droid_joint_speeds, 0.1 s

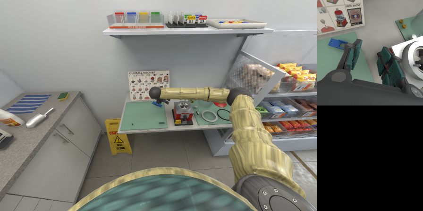R joints 80 44 88 110 42 100 110, 792 -242 153, 46 -47 -76, -71 -70 0, 50. Torso joints 769. Base. Head -14 44. Camera 130 -21 761, 70 -17 -70, -24 -97 0

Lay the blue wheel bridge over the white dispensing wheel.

[-0.05, -0.46, 0.00, -0.77, 0.08, -0.18, -0.10, 0.56, -0.006, 0.000, 0.000, 0.00, 0.00, 0.00]
